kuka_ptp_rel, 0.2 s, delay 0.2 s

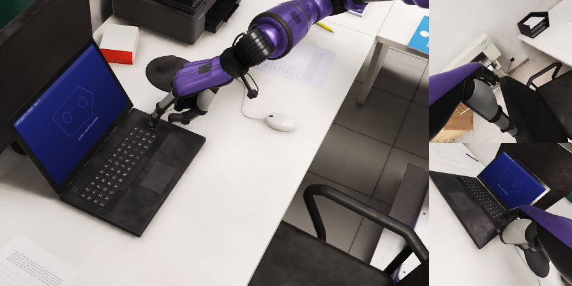R joints -32 44 42 115 22 -77 59, 423 -951 29, 6 -5 -100, 41 -91 7, 0, tips 57 137 166, 51 193 212, 9 70 112, -17 66 102, -39 66 95. L joints 110 10 -84 106 -110 98 -87, 657 -79 424, 0 0 -100, -100 0 0, 168, tips 26 18 216, 37 -182 218, 7 -183 219, -22 -184 213, -49 -181 180. Torso joints 428. Camera 1657 -364 1511, -61 -25 -75, -44 89 7

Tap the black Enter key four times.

R: PTP_REL {A1 0.10, A2 -0.02, A3 0.03, A4 -0.04, A5 0.06, A6 -0.08, A7 -0.12}
L: PTP_REL {A1 -0.02, A2 -0.14, A3 -0.05, A4 -0.20, A5 -0.01, A6 -0.02, A7 -0.07}
